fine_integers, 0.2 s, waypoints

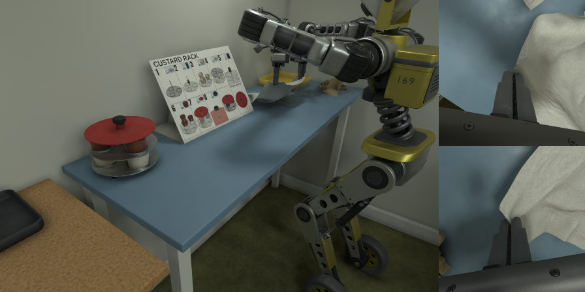R 433 -128 113, 0 0 -100, 43 90 0, 2. L 395 113 141, 0 0 -100, 68 -73 0, 2. Base. Camera -344 1077 463, 66 -59 -46, -66 -75 0
43308,-12758,11321,-6885,-30635,12,192,39465,11302,14089,29220,11489,-3,194,0,0,0

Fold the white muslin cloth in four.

43241,-12787,14128,-6941,-30614,23,0,39282,11242,16529,29183,11592,-6,0,-20,0,0
